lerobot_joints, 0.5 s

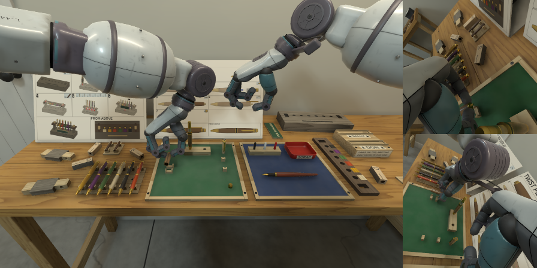R joints 135 47 -85 94 111 -67 -24, 787 -132 176, 0 -1 -100, 36 93 -1, 12, tips 24 35 134, 26 81 135, 9 54 93. L joints 147 22 -119 89 109 -103 148, 736 101 36, -25 -14 -96, 9 -99 12, 0, tips 24 -42 133, 27 -71 135, 9 -54 81. Torso joints 275. Base. Head 0 32. Camera 269 0 419, 84 0 -54, 0 -100 0
{"right_j1.pos": 134.7, "right_j2.pos": 47.4, "right_j3.pos": -84.7, "right_j4.pos": 93.7, "right_j5.pos": 110.5, "right_j6.pos": -67.1, "right_j7.pos": -23.5, "right_grip.pos": 10, "right_thumb_x.pos": 23.5, "right_thumb_y.pos": 35.3, "right_thumb_z.pos": 133.6, "right_index_x.pos": 25.9, "right_index_y.pos": 80.7, "right_index_z.pos": 135.4, "right_middle_x.pos": 8.9, "right_middle_y.pos": 54.4, "right_middle_z.pos": 92.8, "left_j1.pos": 147.3, "left_j2.pos": 21.6, "left_j3.pos": -119.0, "left_j4.pos": 88.8, "left_j5.pos": 109.1, "left_j6.pos": -103.5, "left_j7.pos": 148.1, "left_grip.pos": 0, "left_thumb_x.pos": 24.2, "left_thumb_y.pos": -42.0, "left_thumb_z.pos": 133.2, "left_index_x.pos": 27.3, "left_index_y.pos": -71.1, "left_index_z.pos": 135.3, "left_middle_x.pos": 8.6, "left_middle_y.pos": -54.5, "left_middle_z.pos": 81.4, "t1.pos": 275.2, "forward.pos": 0.0, "left.pos": 0.0, "turn_left.pos": 0.0, "pan.pos": 0.2, "tilt.pos": 32.3}

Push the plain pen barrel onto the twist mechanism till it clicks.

{"right_j1.pos": 134.6, "right_j2.pos": 47.4, "right_j3.pos": -84.7, "right_j4.pos": 93.6, "right_j5.pos": 110.5, "right_j6.pos": -67.0, "right_j7.pos": -23.6, "right_grip.pos": 10, "right_thumb_x.pos": 23.6, "right_thumb_y.pos": 35.3, "right_thumb_z.pos": 133.6, "right_index_x.pos": 26.6, "right_index_y.pos": 80.8, "right_index_z.pos": 134.8, "right_middle_x.pos": 8.9, "right_middle_y.pos": 54.9, "right_middle_z.pos": 92.3, "left_j1.pos": 152.9, "left_j2.pos": 35.1, "left_j3.pos": -112.5, "left_j4.pos": 103.7, "left_j5.pos": 97.4, "left_j6.pos": -87.0, "left_j7.pos": 138.3, "left_grip.pos": 0, "left_thumb_x.pos": 25.2, "left_thumb_y.pos": -48.7, "left_thumb_z.pos": 130.2, "left_index_x.pos": 28.0, "left_index_y.pos": -64.8, "left_index_z.pos": 132.6, "left_middle_x.pos": 8.6, "left_middle_y.pos": -55.5, "left_middle_z.pos": 79.4, "t1.pos": 276.1, "forward.pos": 0.0, "left.pos": 0.1, "turn_left.pos": 0.0, "pan.pos": 0.2, "tilt.pos": 32.4}
